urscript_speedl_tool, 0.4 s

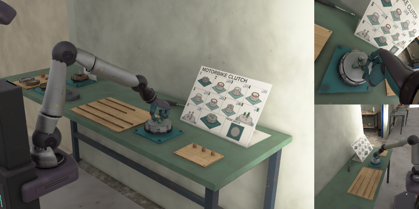R 16 724 1673, 0 100 0, 89 0 45, 0, tips 17 35 105, 20 56 107, 7 45 63, -10 42 56, -22 42 51. Base. Camera 787, 0 36 93, 100 0 0

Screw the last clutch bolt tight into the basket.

speedl(in_tool([0.001, -0.005, 0.000, 0.01, -0.01, 1.50]), a=5)
rq_move(255)
set_thumb([0.000, 0.000, 0.000])
set_index([0.000, 0.000, 0.000])
set_middle([0.000, 0.000, 0.000])
set_ring([0.000, 0.000, 0.000])
set_little([0.000, 0.000, 0.000])
set_base([0.000, 0.000, 0.000])
